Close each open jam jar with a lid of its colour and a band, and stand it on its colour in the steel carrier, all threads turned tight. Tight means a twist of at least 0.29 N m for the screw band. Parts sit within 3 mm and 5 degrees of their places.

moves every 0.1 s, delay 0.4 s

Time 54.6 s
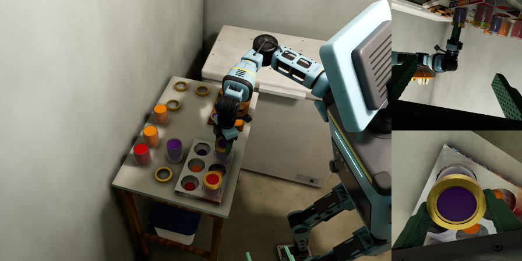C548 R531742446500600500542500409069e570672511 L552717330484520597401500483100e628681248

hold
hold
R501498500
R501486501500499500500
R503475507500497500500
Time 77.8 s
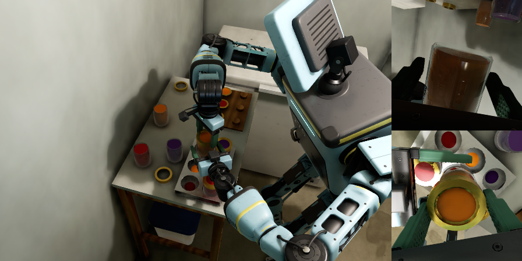C548 R512704423500600500443500582069e518663498 L510717426471520594405500470076e568687313

R500499500500541500500
R500499500500549500500e502492502
R500499501500552500500 L500500500
R500498501499553500500
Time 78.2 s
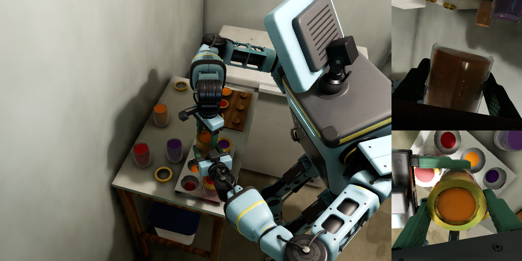C548 R512704423500600500448500586069e518663498 L510718426471520594404500470067e568687313

R500500500499553499500e501494500
R500498500500552499500
R501498500500553500500e502492500
R500497500500553500500e502488501
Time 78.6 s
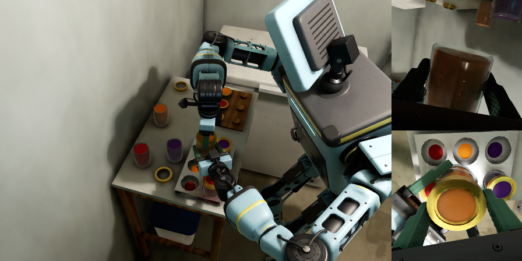C548 R512704423500600500520500598069e518661498 L510717426471520594404500470067e568687313

R500499500499553500500
R500500500499554499500
R500498500499554500500e503490500
R500498500499552500500
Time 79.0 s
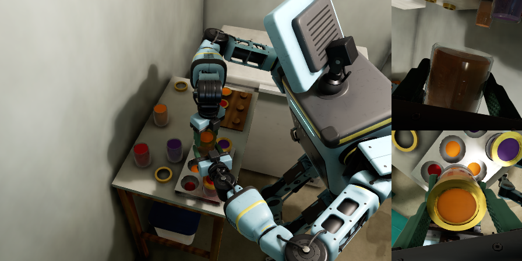C548 R512704423499600500583500555069e519658499 L510717426471520594405500470067e568687313

R500499500499552500500e503491501
R500499501499553500500
R499498501500554500500e504489500 L499500500500498499506
R499499500500550500500
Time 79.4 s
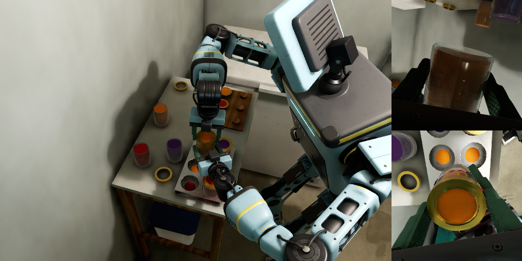C548 R512705423500600500598500478069e520655499 L510717426471520594405500470067e568687313

R500498500500541501500
R500498500500526501500
Re502494498
hold
